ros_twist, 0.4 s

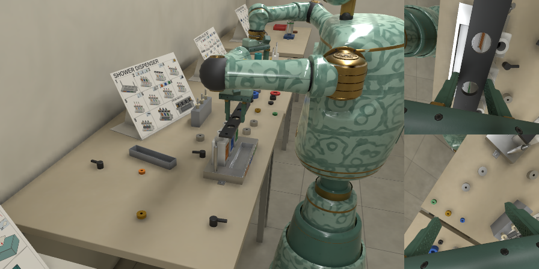R 362 -327 275, 1 1 -100, 64 77 1, 110. L 366 4 184, -1 0 -100, 100 -3 -1, 44. Base. Camera 124 1206 730, 26 -86 -45, -96 -29 0

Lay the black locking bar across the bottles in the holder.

right_twist: {linear: {x: 0.000, y: 0.000, z: 0.000}, angular: {x: 0.00, y: 0.00, z: 0.00}}
right_gripper: {position: 0.110}
left_twist: {linear: {x: 0.071, y: 0.002, z: -0.016}, angular: {x: 0.00, y: 0.00, z: 0.00}}
left_gripper: {position: 0.033}
cmd_vel: {linear: {x: 0.000, y: 0.000}, angular: {z: 0.000}}
